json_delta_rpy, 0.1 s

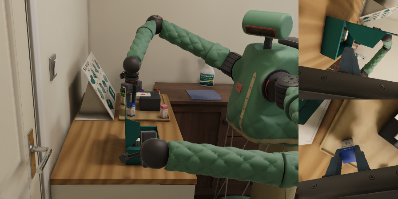R 686 -176 67, 0 0 -100, -82 -57 1, 28. L 765 375 124, -8 -93 -37, -3 -37 93, 0. Camera 1033 1337 647, -27 -90 -33, -96 27 4

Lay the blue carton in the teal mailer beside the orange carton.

{"right": {"position": {"x": 0.2, "y": 0.2, "z": 6.3}, "grip": 0.24}}
